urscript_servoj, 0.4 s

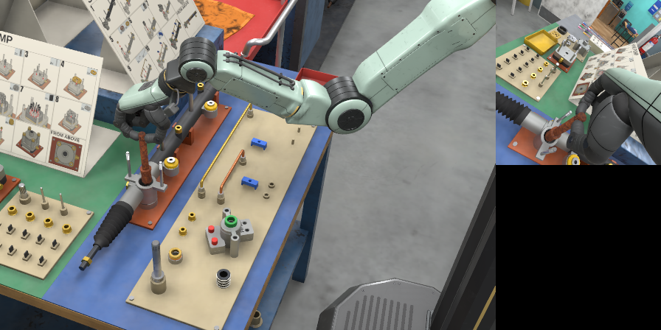R joints -25 37 83 -17 -86 26, 740 256 1103, 0 0 -100, 100 -9 0, 3, tips 22 39 128, 25 68 131, 8 53 79, -13 49 71. Torso joints 786. Camera 276 1249 2034, 16 -72 -68, -96 -26 5
servoj([-0.4313, 0.6410, 1.4446, -0.3029, -1.5078, 0.4506])
rq_move(249)
set_thumb([0.022, 0.039, 0.128])
set_index([0.025, 0.068, 0.131])
set_middle([0.008, 0.053, 0.079])
set_ring([-0.013, 0.049, 0.071])
set_torso([0.786])

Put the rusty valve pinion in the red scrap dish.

servoj([-0.4313, 0.6550, 1.4578, -0.3019, -1.5367, 0.4414])
rq_move(255)
set_thumb([0.023, 0.047, 0.125])
set_index([0.026, 0.060, 0.126])
set_middle([0.008, 0.054, 0.076])
set_ring([-0.013, 0.050, 0.068])
